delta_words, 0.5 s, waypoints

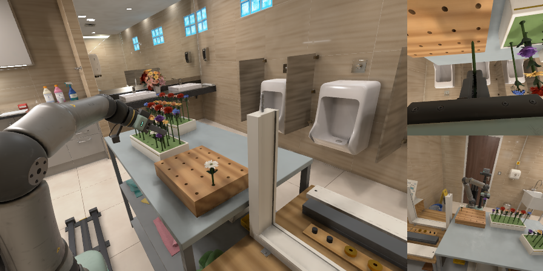R -186 238 711, 64 62 45, -58 1 82, 5. Base. Camera 566, -4 35 93, 99 10 0

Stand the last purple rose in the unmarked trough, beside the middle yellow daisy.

R left 116 down 9 away 150 ccw 3 close 5
